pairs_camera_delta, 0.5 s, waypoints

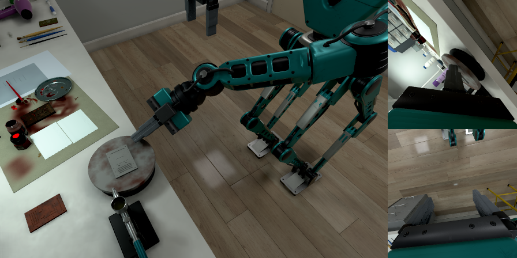R 20 -303 723, 4 65 76, 53 64 -57, 94. L -130 16 592, -78 59 21, 61 79 5, 0. Camera 1265, -4 -65 -76

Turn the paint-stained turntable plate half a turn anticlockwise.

R: position x=+0 y=+0 z=+0 rotation rx=+0.0 ry=+0.0 rz=+0.0 | L: position x=+23 y=+14 z=-26 rotation rx=+0.2 ry=+0.6 rz=-0.3
